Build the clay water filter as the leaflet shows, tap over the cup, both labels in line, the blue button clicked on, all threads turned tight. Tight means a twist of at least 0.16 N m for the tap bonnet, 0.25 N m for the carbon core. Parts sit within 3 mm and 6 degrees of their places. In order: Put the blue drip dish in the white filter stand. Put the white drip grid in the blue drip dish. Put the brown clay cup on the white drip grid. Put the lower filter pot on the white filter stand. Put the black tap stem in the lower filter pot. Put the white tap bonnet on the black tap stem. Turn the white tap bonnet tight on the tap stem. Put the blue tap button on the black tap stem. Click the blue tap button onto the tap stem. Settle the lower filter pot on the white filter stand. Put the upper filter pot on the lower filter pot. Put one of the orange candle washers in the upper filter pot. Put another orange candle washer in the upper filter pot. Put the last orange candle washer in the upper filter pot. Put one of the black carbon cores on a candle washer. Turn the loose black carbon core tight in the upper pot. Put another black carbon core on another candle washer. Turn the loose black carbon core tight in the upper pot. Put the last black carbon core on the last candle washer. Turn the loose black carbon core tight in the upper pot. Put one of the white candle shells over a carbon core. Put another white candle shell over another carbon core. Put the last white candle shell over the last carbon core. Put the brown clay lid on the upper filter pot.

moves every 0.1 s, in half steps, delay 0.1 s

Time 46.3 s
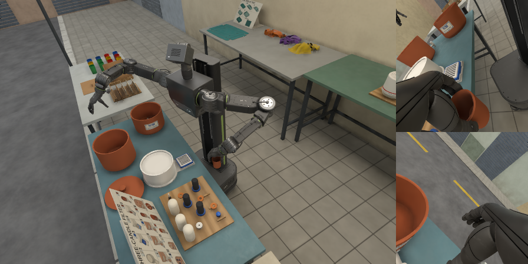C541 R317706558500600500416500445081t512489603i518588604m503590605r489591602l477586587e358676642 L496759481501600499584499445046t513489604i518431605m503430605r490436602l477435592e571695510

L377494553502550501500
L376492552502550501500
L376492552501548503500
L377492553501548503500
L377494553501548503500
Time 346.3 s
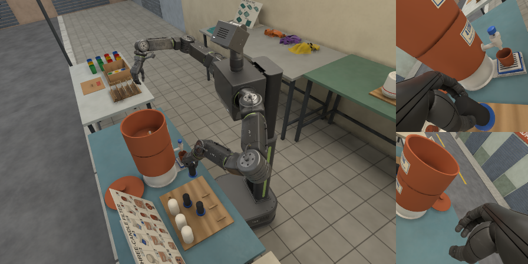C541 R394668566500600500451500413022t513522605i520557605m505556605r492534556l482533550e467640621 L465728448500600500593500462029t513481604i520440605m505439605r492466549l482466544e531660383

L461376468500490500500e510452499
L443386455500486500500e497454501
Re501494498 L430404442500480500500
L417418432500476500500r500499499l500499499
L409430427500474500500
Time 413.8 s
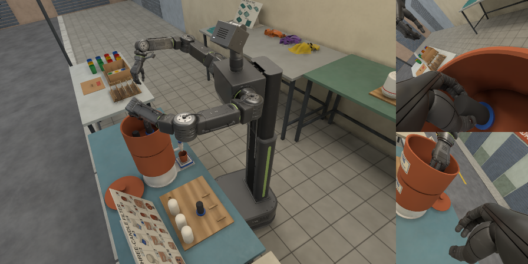C541 R394668567500600500451500413022t513522605i520557605m505556605r492534556l482533550e468639621 L409692494499600499509499400030t514482604i520440605m506440605r492466548l482466543e471648428

L504500498501458498500t499502500i500499500m500499500
L504500498500404500500t499502500i500499500m500498500e529452445
L506498499500374500500t499503500i500498500m500498500
L507496500502364501500t499505500i500495500m500495500r500500502l500500501
L506496501504366500500i499495500r500500503l500501504
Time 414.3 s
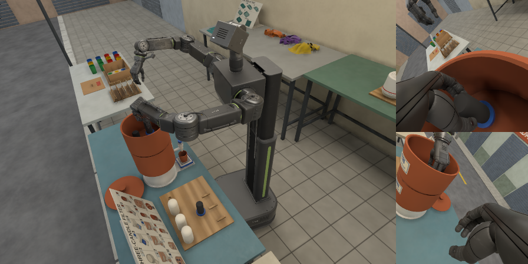C541 R394668566500600500451500413022t513522605i520557605m505556605r492534556l482533550e468639621 L409692494500600498550498414036t513485604i520436605m506436606r492466548l482466543e473644424

L505498503503368502500
L503498502503366502500i500499500r500500505
L502498501502360501500t500498500i500503500m500502500r499500505l500501504e484454579
L498496499501356503500t500493500i500502500m500503499
L498496499501362503500t500497500
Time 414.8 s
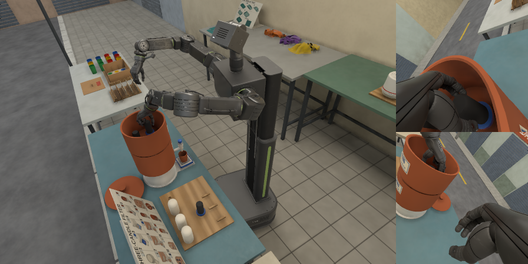C541 R394668567500600500451500413022t513522605i520557605m505556605r492534556l482533550e468639621 L409692494501600500600499493042t513488604i520433606m506434606r492466554l482467548e475624432

L501496498498400503500t500495500i500505500m500506500r500500501
L504498500499450502500t500501500
L506500499500522500500i500505500m500505500e504500486
L506500499500582500500t501499500i500501500m500501500
L507500497500624500500t501491498i500503499m500504498r500500499l501499499
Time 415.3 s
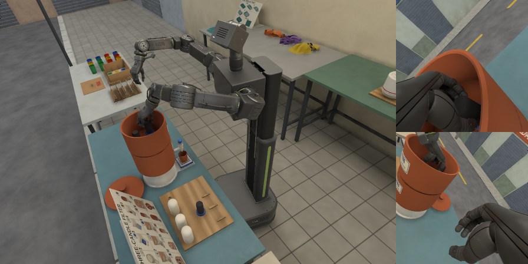C541 R394668567500600500451500413022t513522605i520557605m505556605r492534556l482533550e468639621 L409692495500600500594500535034t512486605i520439606m506439606r492466556l482468550e472623444

L507498497500638500500t501484497i500506499m499507498r500500497l501500498e522534405
L507498497500642500500t501479495i499510498m499510497
L504498498502640501500t500482496m500511497l501500498
L502498497502638501500t499482495i499513497m500513496r500500498l501500498
L502498497503636502500r500500498
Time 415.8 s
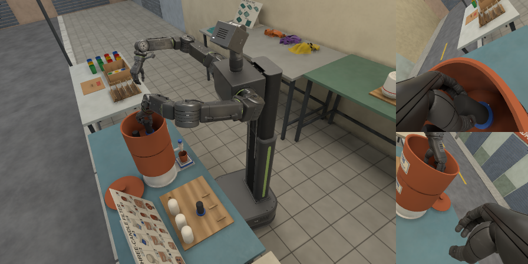C541 R394668566500600500451500413022t513522605i520557605m505556605r492534556l482533550e468639621 L409692494501600499581498442029t514481604i520439605m505439605r492466553l483467548e476630426

L502498497502638501500i499511497r500500498l500500498
L502498497503638499500t499484496i499510498m500510497e459586562
L504498498506608499500t500493499i499504499m500504499l500500499
L504498498506564499500t499500500i500499500m500499500r500500501l500500501
L504498498503492499500t500501500
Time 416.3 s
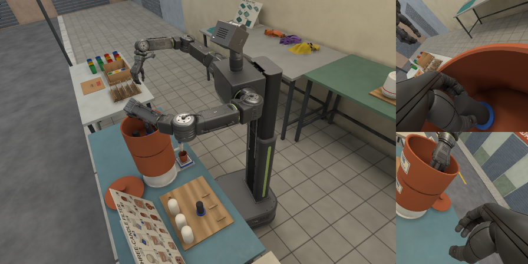C541 R394668567500600500451500413022t513522605i520557605m505556605r492534556l482533550e468639621 L409692494500600500504500400030t515482604i520439605m505439605r492466551l482467545e470650429

L505498496500426500500t499501500i500498500m500498500e520466456
L506498499500384500500t499502500i500498500m500498500
L507496500502368501500t500504500i500496500m500496500
L506496501503366502500t499505500i499495500m500495500r500500502l500500501e525388497
L503496502503368502500i499497500m500497500l500500502
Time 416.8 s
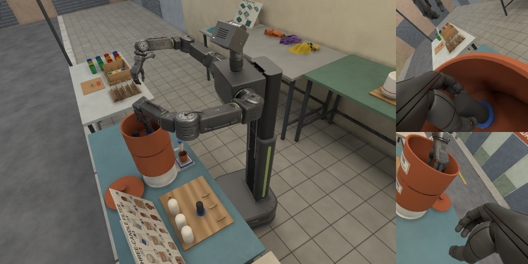C541 R394667566500600500451500413022t513522605i520557605m505556605r492534556l482533550e468639621 L409692494500600498559499419038t514485604i520435605m505435606r492466552l482467547e474642423

L503498502503366502500i500499500l500500502e506396563
L502498501502362501500r500500502
L501498498502358501500t499497500i500501500m500502500l500500502e479466586
L499496497501356503500t500490499i500504500m500505499r500500501l500500501
L501496498501380503500t500495500i500505500m500505500r500500501l500500501
